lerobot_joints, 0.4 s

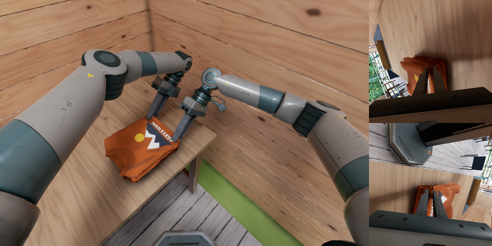R joints 63 25 -74 89 -71 80 -166, 506 19 880, -49 52 -70, -49 51 71, 14. L joints 85 -3 -117 43 105 -113 -93, 622 129 880, -49 52 -70, 48 -51 -71, 16. Torso joints 719. Base. Camera 132 -3 1439, 63 -1 -78, -2 -100 0
{"right_j1.pos": 63.3, "right_j2.pos": 24.7, "right_j3.pos": -74.5, "right_j4.pos": 88.5, "right_j5.pos": -70.8, "right_j6.pos": 80.2, "right_j7.pos": -166.4, "right_grip.pos": 11, "left_j1.pos": 84.9, "left_j2.pos": -2.6, "left_j3.pos": -117.4, "left_j4.pos": 43.0, "left_j5.pos": 104.5, "left_j6.pos": -113.1, "left_j7.pos": -93.1, "left_grip.pos": 13, "t1.pos": 719.5, "forward.pos": 0.0, "left.pos": 0.0, "turn_left.pos": 0.0}

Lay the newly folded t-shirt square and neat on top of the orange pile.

{"right_j1.pos": 64.5, "right_j2.pos": 24.6, "right_j3.pos": -74.9, "right_j4.pos": 89.5, "right_j5.pos": -71.9, "right_j6.pos": 80.4, "right_j7.pos": -164.7, "right_grip.pos": 17, "left_j1.pos": 86.3, "left_j2.pos": -0.9, "left_j3.pos": -116.3, "left_j4.pos": 46.8, "left_j5.pos": 104.7, "left_j6.pos": -111.3, "left_j7.pos": -90.9, "left_grip.pos": 17, "t1.pos": 719.4, "forward.pos": 0.0, "left.pos": 0.1, "turn_left.pos": 0.0}
